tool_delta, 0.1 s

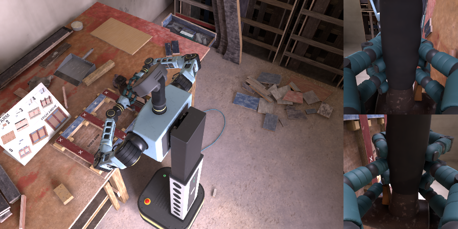R -263 1371 1186, -51 19 -84, -10 -98 -16, 36, tips 19 -21 128, 19 31 131, -19 30 131, -19 -32 131. L -252 1365 1172, 51 -1 86, 3 100 -1, 33, tips 18 25 130, 19 -25 130, -19 -23 130, -19 23 130. Base. Camera 2382, -1 81 59, 100 1 0

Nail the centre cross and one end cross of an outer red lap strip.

R500515497500500500513t500490501i500506500m500506500r500497500 L502479499500500505485t500467485i500547471m500547465r500452467 B500500500
